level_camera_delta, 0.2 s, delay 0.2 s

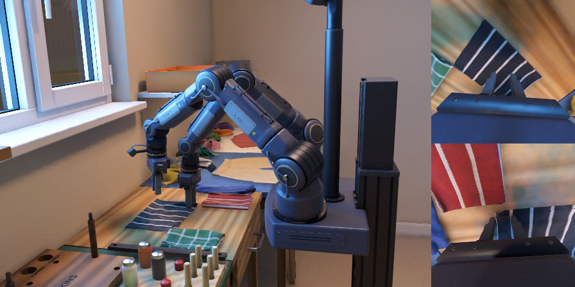R -115 579 1507, -3 100 -2, -28 -3 -96, 35. L -227 492 1426, -7 100 2, -35 -4 93, 30. Base. Camera 1353, -1 23 97, 100 4 0

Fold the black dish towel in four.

R500504496501500500486 L500500500 B500500500
